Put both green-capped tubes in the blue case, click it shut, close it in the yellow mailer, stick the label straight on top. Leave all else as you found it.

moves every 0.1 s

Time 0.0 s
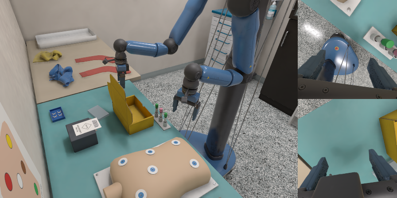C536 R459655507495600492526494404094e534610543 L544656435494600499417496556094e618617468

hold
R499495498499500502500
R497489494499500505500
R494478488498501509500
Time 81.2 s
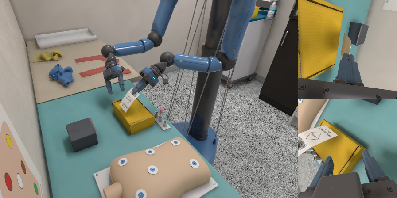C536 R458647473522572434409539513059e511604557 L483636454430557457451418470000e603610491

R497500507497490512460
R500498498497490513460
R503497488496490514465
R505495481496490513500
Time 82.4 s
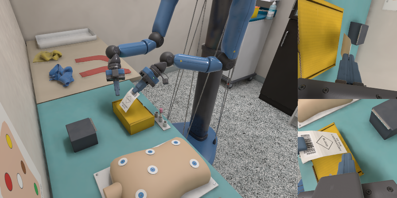C536 R461643459514571431402500480000e512603553 L483636454430557457451418470000e603610491

L500501500
R500500500 L499506499
R500500500499500500500 L498512499
L500514501
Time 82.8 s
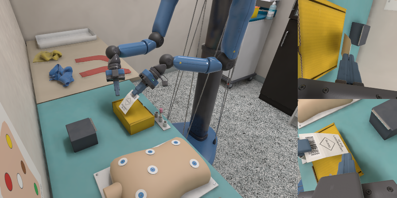C536 R461643459514570430402500480000e512603553 L482639454430557457451418470000e602610491

R501500499 L503515503
R503500496 L507516504
R505501492 L510516505
R508503488 L509517505
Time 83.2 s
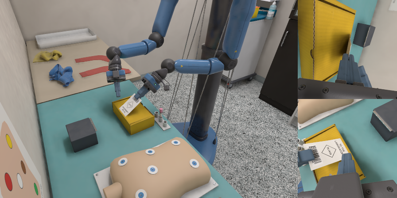C536 R463644456514570430402500480000e513603552 L485646456430557457451418470000e605610491

R511505485 L507518504
R513508483 L505517503
R515511482 L504516503500500499500
R514514484 L502513502
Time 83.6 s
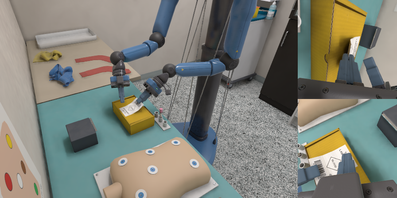C536 R469648448514570430402500480000e514602549 L488654457430558457451418470000e607610491

R511517487 L501509501
R507518491 L500504500
R504517494
R501513497
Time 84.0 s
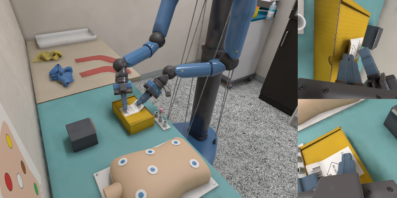C536 R472655445514570430402500480000e514601546 L488656457430558457451418470000e607610491

R500510500 L500499500500500500512
R500506501
hold
hold
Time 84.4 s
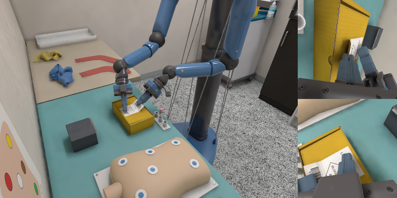C536 R472657444514570430402500480000e513601546 L488656457430558457451418470008e607610491

hold
hold
hold
hold
hold
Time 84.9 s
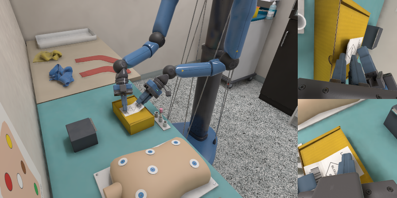C536 R472657444514570430402500480000e513601546 L488656457430558457451418470012e607610491

hold
hold
L499501499
hold
L499500499
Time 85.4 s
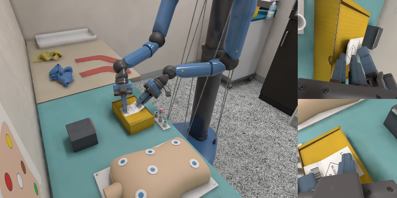C536 R472657444514570430402500480000e513601546 L488656457430558457451418470012e607610491

hold
hold
R502500502 L503497502
R504495503 L508493505
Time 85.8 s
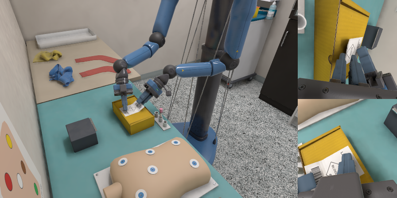C536 R472657445514570430402500480000e514601546 L489655458430558457451418470012e608610491

R511493506 L514489508
R518494511 L520486512
R519500512 L523483514
R515505509 L523482514
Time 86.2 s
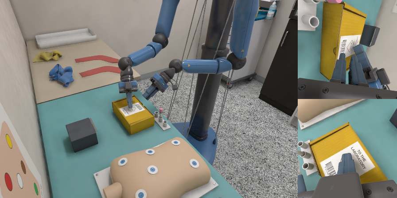C536 R479655449514570430402500480000e519604552 L497648463430558457451418470012e617609491

R508509504 L520485512
R502510501 L515488509
L507494504
R499505500501500500500 L501499501
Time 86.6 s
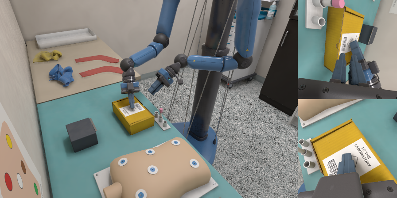C536 R480657450514570430402500480000e520605553 L503644466430558457451418470012e624608491

hold
R499504500
R500499500
R502494502
R509491506
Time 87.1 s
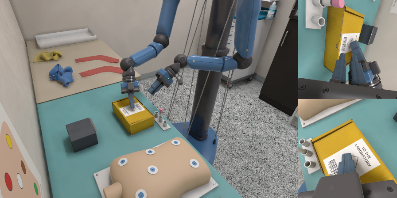C536 R481656450514571431402500480000e521605554 L503644466430558457451418470012e623608491

R517493511
R518499511
R515506508
R508511504
